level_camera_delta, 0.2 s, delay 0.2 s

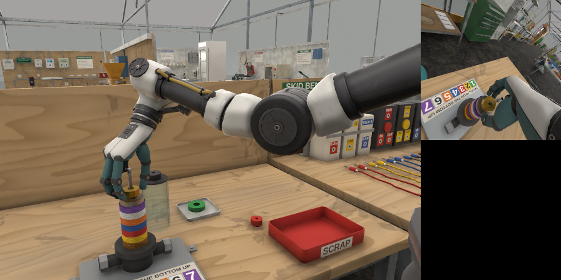R -171 246 567, 0 100 0, -62 0 -78, 43, tips 15 18 124, 24 75 125, 6 76 125, -10 40 63, -22 39 58. Base. Camera 413, 0 24 97, 100 1 0

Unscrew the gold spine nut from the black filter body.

R501500500500571500499t500501500i500500500m500500500r500500502l500499502 B500500500
